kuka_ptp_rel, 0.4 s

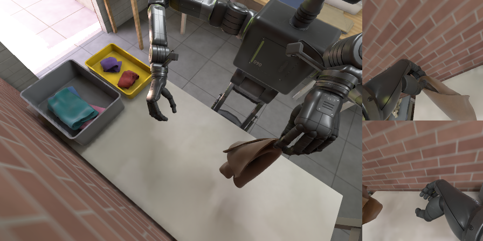R joints 108 75 -116 119 75 -16 75, 475 -197 300, 13 78 -62, 99 -9 10, 35, tips 15 22 124, 21 72 125, 4 72 125, -13 73 122, -28 75 109. L joints 116 36 -74 115 64 -105 79, 451 124 512, 34 6 -94, -93 -15 -34, 0, tips 15 -45 122, 23 -58 126, 3 -56 124, -12 -51 122, -27 -52 109. Torso joints 351. Base. Camera 714 -11 892, -38 -20 -90, -60 80 7

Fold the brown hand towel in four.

R: GRIP(34.7)
